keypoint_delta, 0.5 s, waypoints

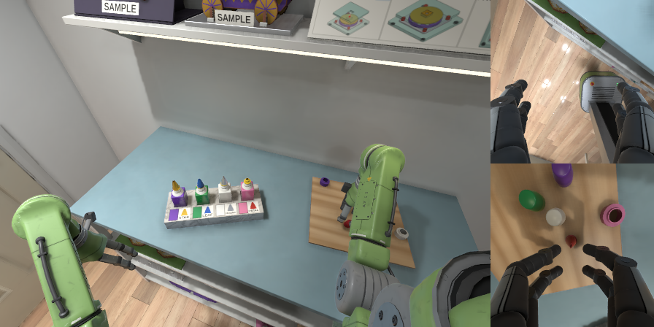R 343 626 383, 0 100 0, -48 0 -88, 31, tips 19 -23 147, 18 24 147, -18 23 147, -18 -23 147. L -391 616 218, 0 100 0, 99 0 17, 126, tips 18 74 147, 18 -74 147, -18 -74 147, -18 74 147. Base. Head -10 45. Camera 691, 0 71 71, 100 0 0

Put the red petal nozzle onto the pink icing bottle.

R499542502501501503497501495t500500500i500500500m500500500r500500500 L500500500 B500500500
